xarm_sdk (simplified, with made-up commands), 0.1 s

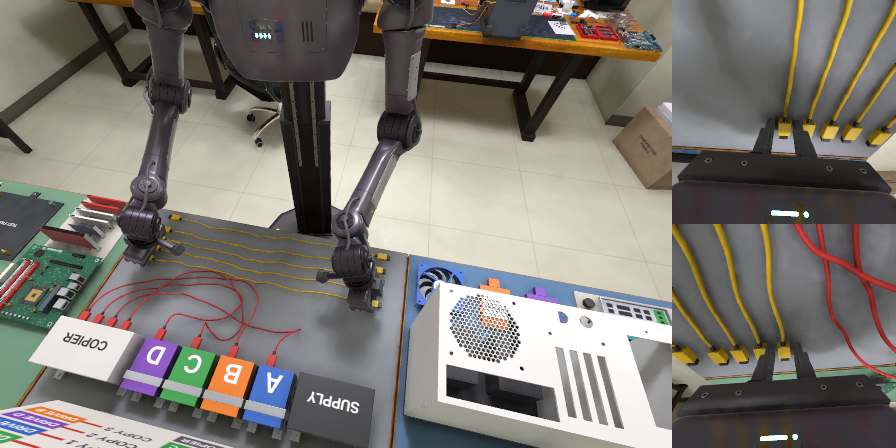R 357 -423 768, -8 -38 -92, 98 -20 0, 26. L 483 195 766, 6 29 -96, -98 21 0, 26. Base. Camera 782 101 1540, -58 0 -82, -1 100 1
right.set_servo_cartesian([356.7, -423.1, 767.5, 179.9, 22.9, 78.4])
right.set_gripper_position(199)
left.set_servo_cartesian([483.2, 194.5, 765.7, 179.9, 17.2, -102.3])
left.set_gripper_position(200)
base.move(0.0, 0.0, 0.0)

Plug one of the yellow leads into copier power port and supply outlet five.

right.set_servo_cartesian([356.8, -423.1, 767.7, 179.9, 22.9, 78.4])
right.set_gripper_position(0)
left.set_servo_cartesian([483.1, 194.5, 765.8, 179.9, 17.2, -102.3])
left.set_gripper_position(0)
